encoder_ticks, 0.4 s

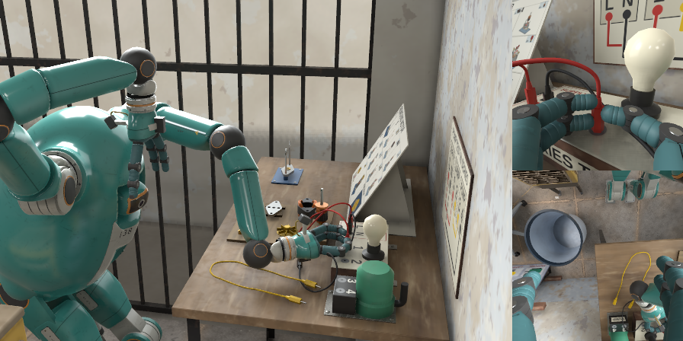R joints 28 135 40 121 -34 93 147, 295 -224 308, 0 0 -100, 0 100 0, 126, tips 0 -75 146, 12 73 147, -12 73 147. L joints 124 4 -135 62 -137 92 46, 701 33 74, 88 48 2, 48 -88 -4, 4, tips 0 12 130, 12 -8 131, -12 -10 131. Torso joints 383. Base. Camera 777 -1304 778, -21 91 -37, 98 22 -1
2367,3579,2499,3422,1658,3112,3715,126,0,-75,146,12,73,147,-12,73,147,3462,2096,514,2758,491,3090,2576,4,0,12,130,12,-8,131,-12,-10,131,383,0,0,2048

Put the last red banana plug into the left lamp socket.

2367,3579,2499,3421,1659,3112,3715,97,0,-58,146,12,54,147,-12,54,147,3474,2104,519,2779,498,3088,2574,6,0,15,128,12,-14,130,-12,-14,130,383,0,0,2048
